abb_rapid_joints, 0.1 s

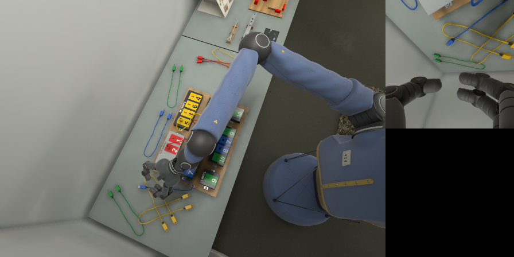R joints 111 21 -95 90 -61 -13 26, 979 94 1043, 64 29 -71, -60 77 -23, 27, tips 0 -25 158, 15 25 160, -15 24 160. Torso joints 488. Base. Camera 749 168 2005, 6 -32 -95, -100 -5 -5
MoveAbsJ [110.6,20.6,-94.7,89.8,-61.4,-13.1,26.4], vmax, fine, tool0;
g_MoveTo 27.0;
Set_thumb [0.0,-25.3,158.2];
Set_index [15.2,24.6,159.8];
Set_middle [-15.2,23.7,159.9];
Set_torso [487.8];
Set_base [0.0,0.0,0.0];

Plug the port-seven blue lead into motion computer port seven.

MoveAbsJ [108.6,18.5,-92.9,84.5,-64.1,-12.6,38.7], vmax, fine, tool0;
g_MoveTo 27.1;
Set_index [15.2,24.6,159.9];
Set_middle [-15.2,23.8,159.8];
Set_base [-0.1,0.1,0.0];
